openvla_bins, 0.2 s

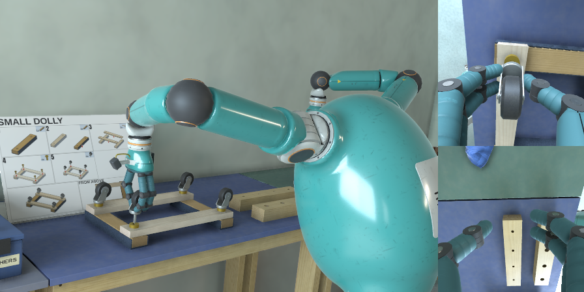R 339 -2 1934, -9 98 19, 65 21 -73, 45, tips 0 -31 145, 12 31 147, -12 31 146. L -210 149 1361, -8 98 20, -67 -20 71, 21, tips 0 20 144, 12 -18 146, -12 -18 146. Base. Camera 535, 9 -98 -19

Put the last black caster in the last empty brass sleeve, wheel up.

128 128 128 128 128 128 92 128 128 128 128 128 128 128 128 128 127 132 129 129 128 127 12 128 128 128 128 128 128 128 128 128 128 128 128
